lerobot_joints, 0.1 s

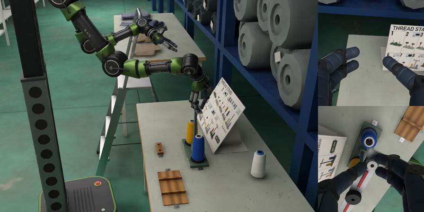R joints 29 29 71 30 -74 128, 630 -472 1053, -2 -1 -100, -93 -36 3, 12, tips 0 -15 145, 12 14 147, -12 14 147. L joints 0 12 98 54 -73 57, 696 113 1164, 80 -18 -57, -22 -98 0, 36, tips 0 27 146, 12 -26 146, -12 -26 147. Torso joints 830. Base. Camera 44 -1885 1802, 24 87 -44, 96 -27 -2
{"right_j1.pos": 29.3, "right_j2.pos": 28.6, "right_j3.pos": 70.8, "right_j4.pos": 29.7, "right_j5.pos": -74.4, "right_j6.pos": 127.8, "right_grip.pos": 9, "right_thumb_x.pos": 0.0, "right_thumb_y.pos": -15.0, "right_thumb_z.pos": 145.3, "right_index_x.pos": 11.5, "right_index_y.pos": 14.1, "right_index_z.pos": 147.0, "right_middle_x.pos": -11.5, "right_middle_y.pos": 13.5, "right_middle_z.pos": 147.0, "left_j1.pos": 0.4, "left_j2.pos": 11.9, "left_j3.pos": 97.7, "left_j4.pos": 53.8, "left_j5.pos": -72.8, "left_j6.pos": 56.7, "left_grip.pos": 28, "left_thumb_x.pos": 0.0, "left_thumb_y.pos": 26.9, "left_thumb_z.pos": 145.5, "left_index_x.pos": 11.5, "left_index_y.pos": -25.5, "left_index_z.pos": 146.3, "left_middle_x.pos": -11.5, "left_middle_y.pos": -26.0, "left_middle_z.pos": 146.7, "t1.pos": 829.7, "forward.pos": 0.0, "left.pos": 0.0, "turn_left.pos": 0.0}

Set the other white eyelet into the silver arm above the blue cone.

{"right_j1.pos": 29.3, "right_j2.pos": 28.8, "right_j3.pos": 72.0, "right_j4.pos": 29.5, "right_j5.pos": -75.6, "right_j6.pos": 128.5, "right_grip.pos": 12, "right_thumb_x.pos": 0.0, "right_thumb_y.pos": -17.0, "right_thumb_z.pos": 145.3, "right_index_x.pos": 11.5, "right_index_y.pos": 16.1, "right_index_z.pos": 147.0, "right_middle_x.pos": -11.5, "right_middle_y.pos": 15.5, "right_middle_z.pos": 147.0, "left_j1.pos": 0.4, "left_j2.pos": 11.9, "left_j3.pos": 97.8, "left_j4.pos": 53.8, "left_j5.pos": -72.8, "left_j6.pos": 56.7, "left_grip.pos": 28, "left_thumb_x.pos": 0.0, "left_thumb_y.pos": 26.9, "left_thumb_z.pos": 145.5, "left_index_x.pos": 11.5, "left_index_y.pos": -25.7, "left_index_z.pos": 146.3, "left_middle_x.pos": -11.5, "left_middle_y.pos": -26.1, "left_middle_z.pos": 146.6, "t1.pos": 829.8, "forward.pos": 0.2, "left.pos": -0.2, "turn_left.pos": 0.0}
